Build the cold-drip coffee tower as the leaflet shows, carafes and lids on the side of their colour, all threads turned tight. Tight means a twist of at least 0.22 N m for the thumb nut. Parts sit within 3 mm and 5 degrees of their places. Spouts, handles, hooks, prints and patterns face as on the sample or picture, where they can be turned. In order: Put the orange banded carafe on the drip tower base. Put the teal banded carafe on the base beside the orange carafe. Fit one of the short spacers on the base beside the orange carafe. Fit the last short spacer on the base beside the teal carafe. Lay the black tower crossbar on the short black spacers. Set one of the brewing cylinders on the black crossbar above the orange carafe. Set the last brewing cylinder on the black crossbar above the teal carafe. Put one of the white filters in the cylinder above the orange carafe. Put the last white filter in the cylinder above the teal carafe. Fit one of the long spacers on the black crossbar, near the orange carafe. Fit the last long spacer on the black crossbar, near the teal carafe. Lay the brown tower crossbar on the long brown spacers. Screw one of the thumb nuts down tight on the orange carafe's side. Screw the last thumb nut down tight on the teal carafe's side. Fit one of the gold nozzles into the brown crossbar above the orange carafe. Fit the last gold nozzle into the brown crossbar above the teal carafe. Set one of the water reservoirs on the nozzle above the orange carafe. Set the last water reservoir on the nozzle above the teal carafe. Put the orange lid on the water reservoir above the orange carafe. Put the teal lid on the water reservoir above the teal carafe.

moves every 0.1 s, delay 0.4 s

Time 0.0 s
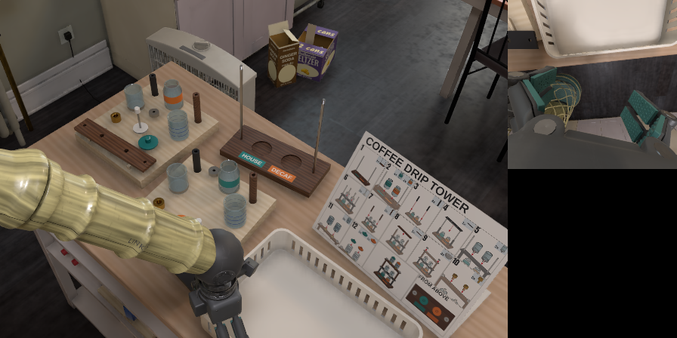C548 R490741372499600500544500410112e408600342

hold
R500498500
R500493500e500493500
R500486500e501485500
R499479500e500479500
R499475500e498478500
R500474501e497478499
R500477501e499479499
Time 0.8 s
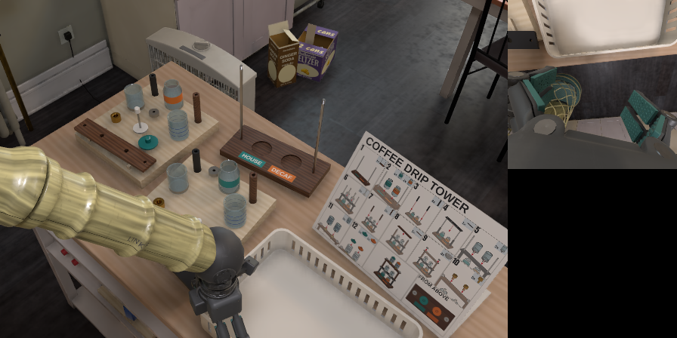C548 R490738371499600500544500410112e408599342

R500480500e500480500
R500480500e500480500
R499480500e500480500
R499480500e500480500
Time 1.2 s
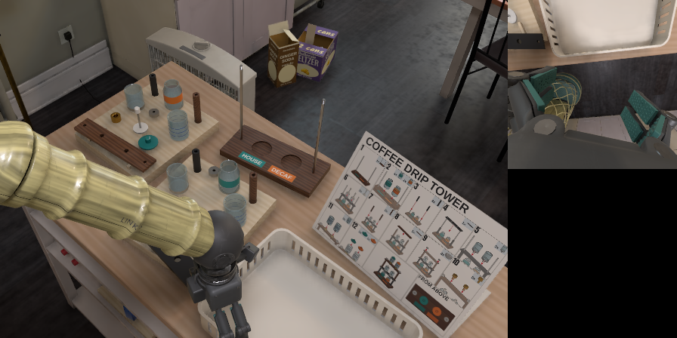C548 R490728372500600500544500410112e408590342

R500480500e500480501
R500480500e501480501
R500480501e501479500
R500481501e501479500
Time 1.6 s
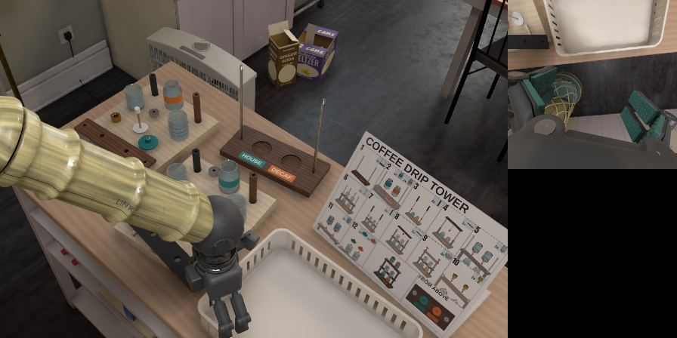C548 R490719371499600500544500410112e407581342

R499485500e503481501
R499491500e503488501
hold
hold
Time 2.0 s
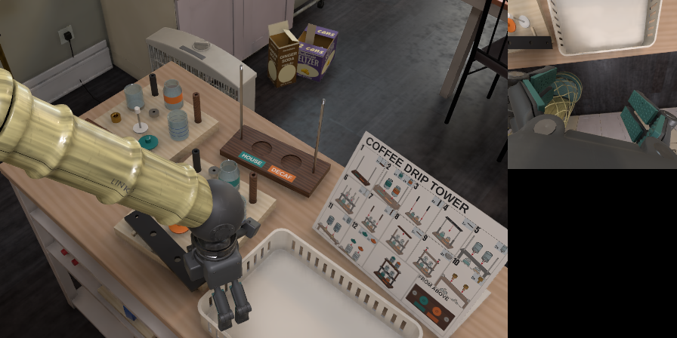C548 R490710372499600500544500410112e408572342

hold
hold
hold
B500500502
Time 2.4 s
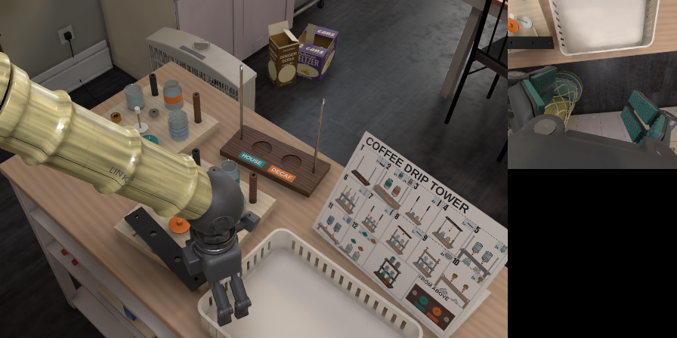C548 R490707372499600500544500410112e409566343

B501500510
B503500521
R500500502 B505500532
B507500543
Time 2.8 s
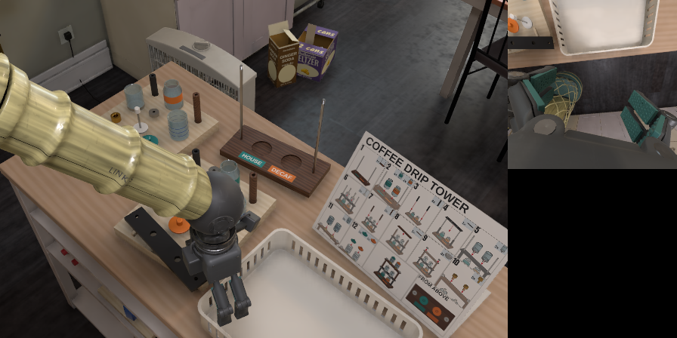C548 R490707372499600500544500410112e408566342

R500500503 B508500553
B509500561
B510501568
R499499502 B511501572
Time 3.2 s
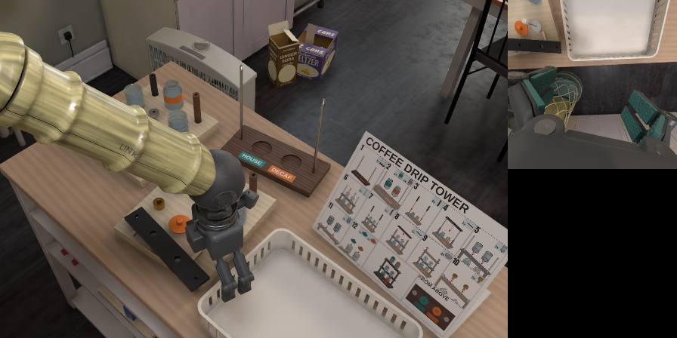C548 R490707385499600500551500414112e411566348

B512501575
B512501578
B512501577
B511501574
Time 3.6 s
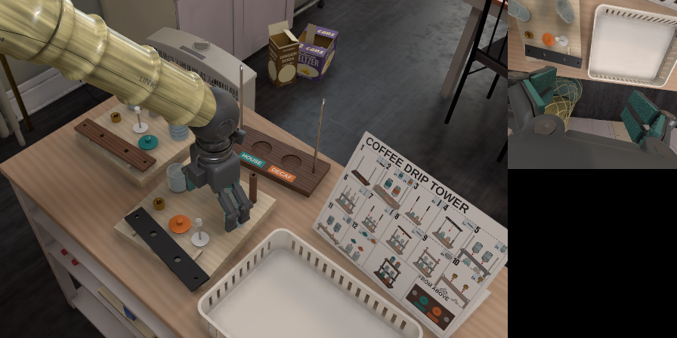C548 R486707421499600500567500425112e415566369

B511501570
B510501565
B509501557
R500500499 B507501549
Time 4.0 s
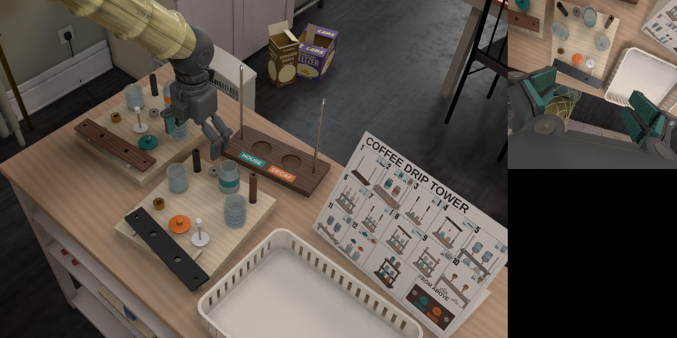C548 R472707463500600499582500443112e415566395

B506500539
R501499498 B504500528
R501499498 B503500517
R501499498
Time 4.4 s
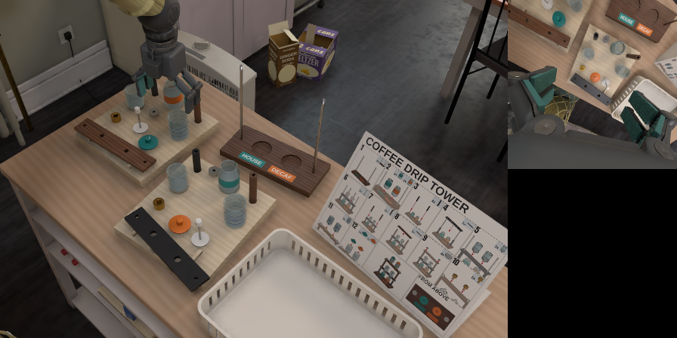C548 R454707494500600499591500459112e410566417

hold
hold
hold
hold
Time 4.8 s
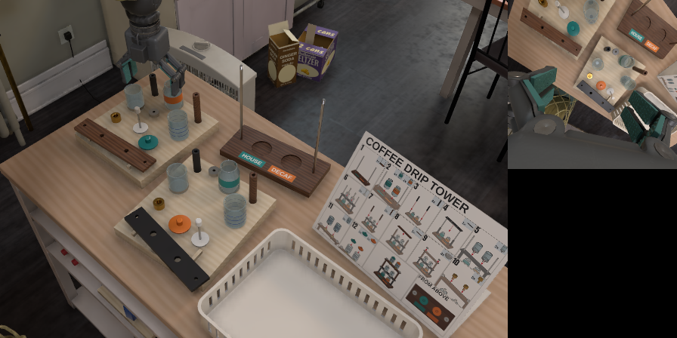C548 R445707505500600499594500466112e407566427

R500501503
R501503506
R503509515500501500500
R504515525499503500470
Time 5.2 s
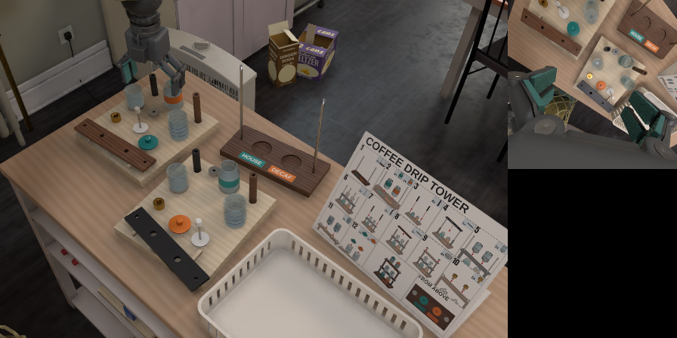C548 R446707504500600499594500466112e407566427

R506523537497509501500
R507529545495517503500
R507533548493525505500
R507532548492530506500
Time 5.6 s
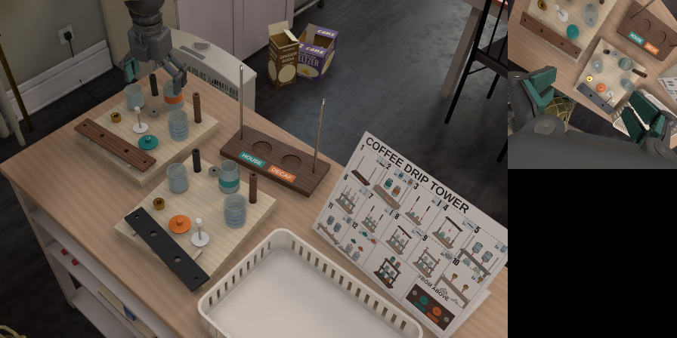C548 R447709509500600499594500465112e408568430

R506531546492532508500
R505531546493533509500
R506531546495533509500
R506531547496533510500
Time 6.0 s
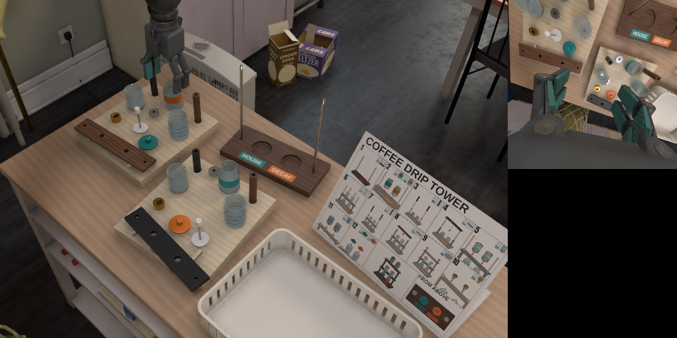C548 R449722528493599491580500439082e410582452

R506531547497533511500
R507531547499533511500
R507531548501532511500
R506531547502530511500
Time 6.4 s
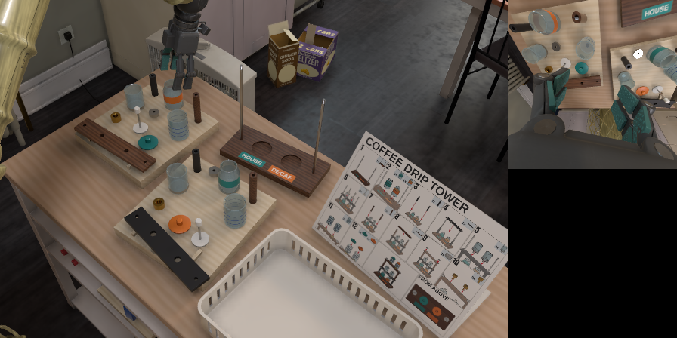C548 R451736549474596488541499409082e416605472

R504530542502523508500
R502529536502515505500
R498523526502507502500
R496517515
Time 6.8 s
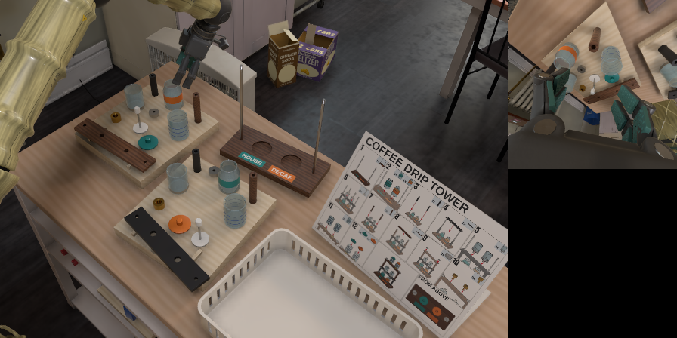C548 R454749570456590501495499400082e427628482

R496509507502501500500
R498504502
hold
R499500500
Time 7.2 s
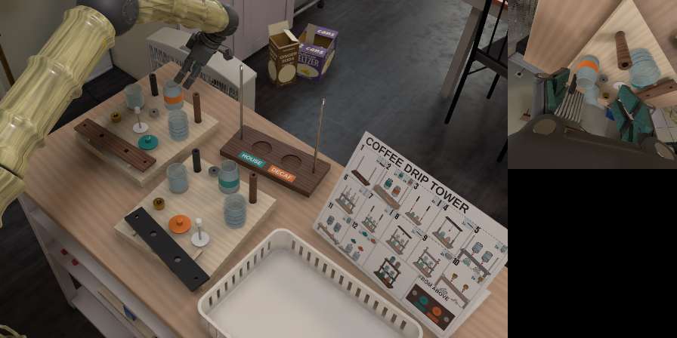C548 R454761583451587510477498403082e433646487

hold
hold
R500499500
hold
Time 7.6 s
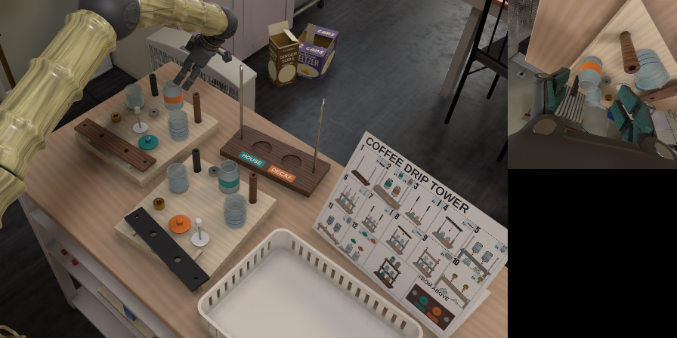C548 R453763584451586512476500403082e433649488

R499502500
R497505501
R493512503
R488521506
R484528507
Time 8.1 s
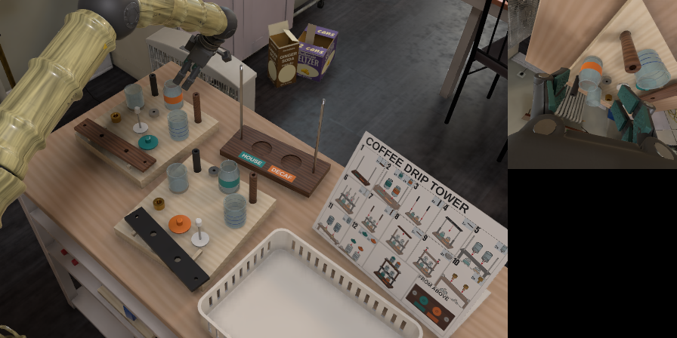C548 R453763585451586512476500403082e433649488

R483530506
R483530505
R483529505e490521508
R485525504
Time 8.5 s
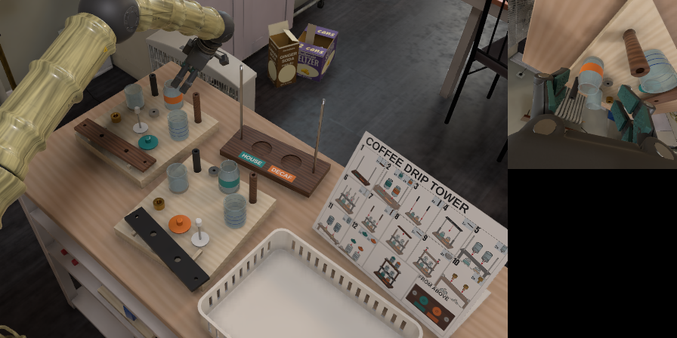C548 R450768586451586512477500403082e432653489

R488520503
R492513501
R496507500
R498502500500500500468
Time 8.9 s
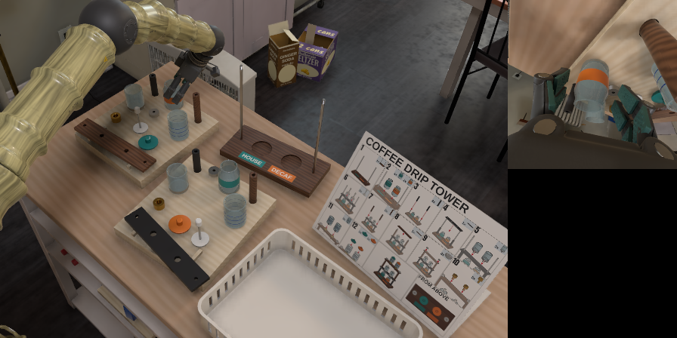C548 R443781588451586511477500403082e429663493

hold
hold
hold
hold
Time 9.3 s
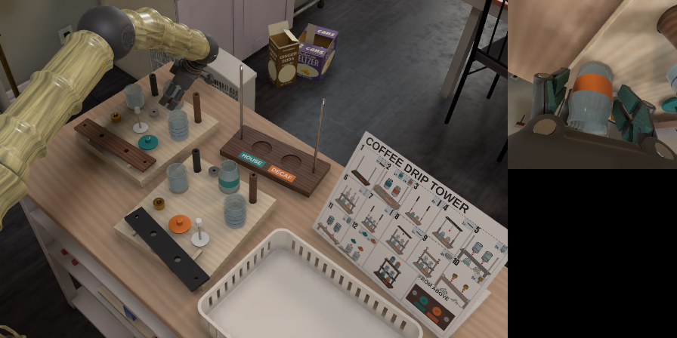C548 R439788589451586512476500403082e427667494

hold
hold
R499499500500500500490
hold
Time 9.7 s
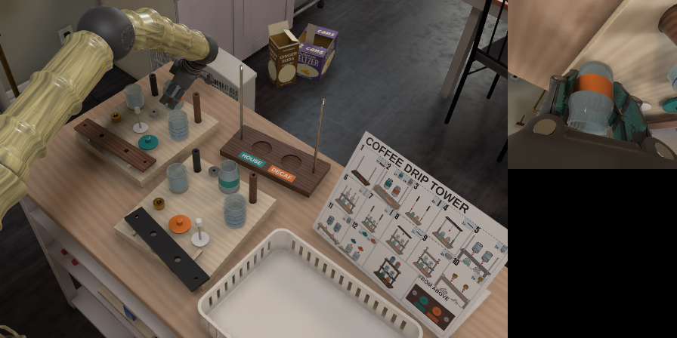C548 R439788589451586512477500403057e427667494

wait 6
R499497500
R499493500
R500482500
R500471499
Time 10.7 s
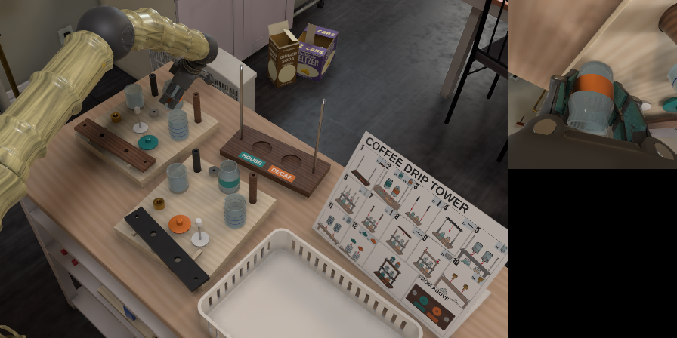C548 R439788589451586511476500403057e427667494

R502457496
R504448492
R509445487500501500500
R514449479500504500500
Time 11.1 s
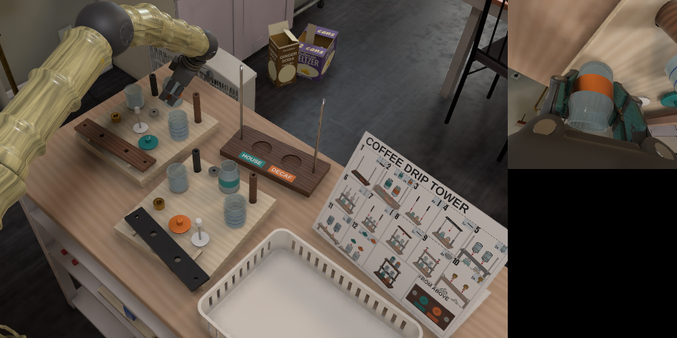C548 R439783589451586512476500403057e427664494

R521459470500509500500e505449479
R527471463499515500500
R532485456499522500500
R535497452500528500500
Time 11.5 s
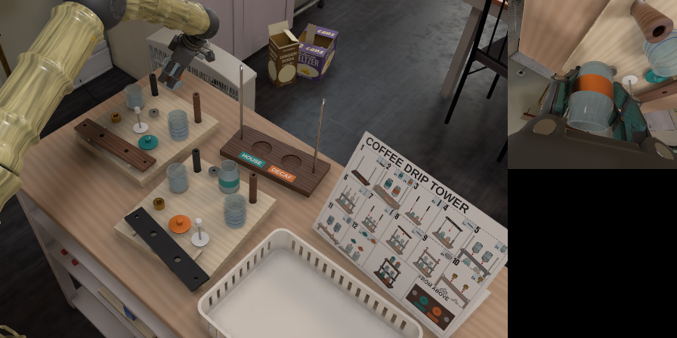C548 R441761585452587513475500403057e426646490

R536507449500531500500
R536513450499532500500e520476473
R537517451499533500500e523482473
R537518452499533500500e529487471
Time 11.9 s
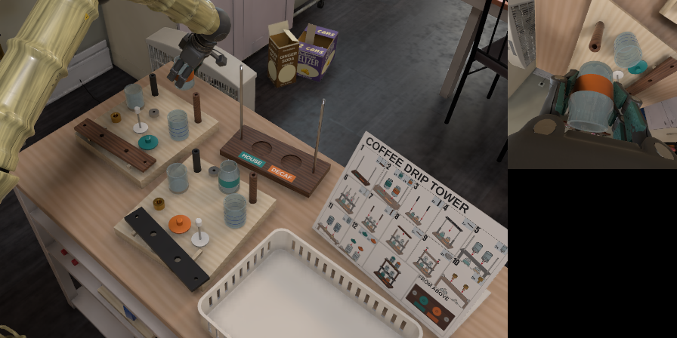C548 R454751568457587526449500414057e430624479

R540519453499533500500e535493468
R542519457500532500500e540499466
R543518464500531499500e542505465
R543517470499529499500e544510463
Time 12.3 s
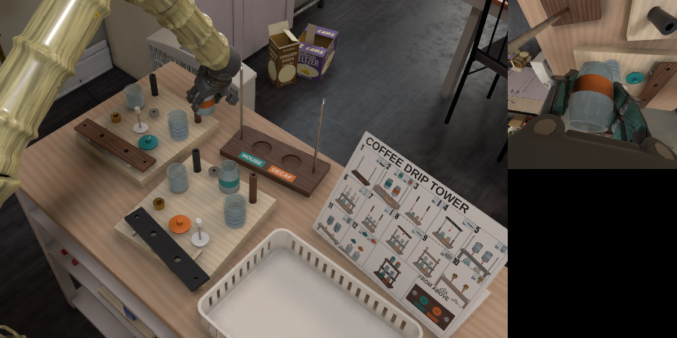C548 R470758547474586543414500448057e441612465

R542515479499526500500e535514473
R543513488500525500500e515513494
R545513494500525499500
R549513504500524499500
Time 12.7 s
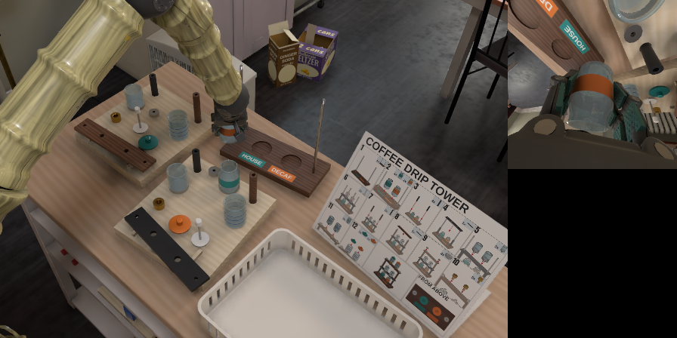C548 R490766530497586550400500494057e459612450

R554512514500523499500
R552515514500517499500
R546517513501510499500e532538486
R531517510501504499500e521531493
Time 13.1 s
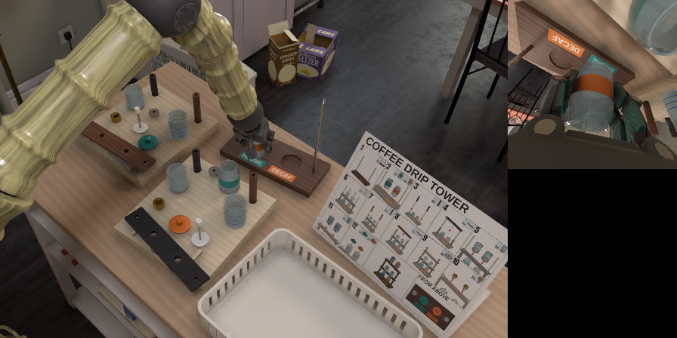C548 R509772525515587547405499532057e467617447

R516516508e510524502
R505512505501500499500e501514508
R500507503
R498503502
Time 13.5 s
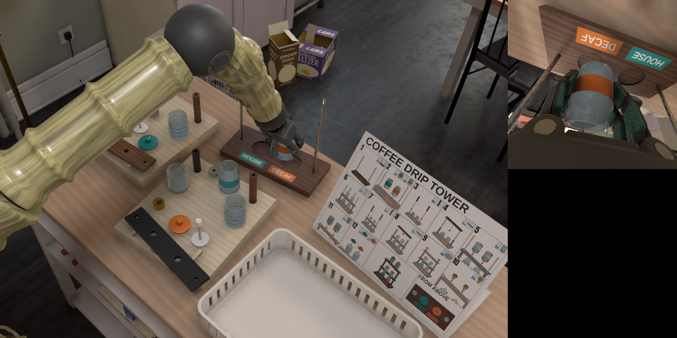C548 R530780530525587542415500552057e480632441

R499501501
R501501499
hold
hold
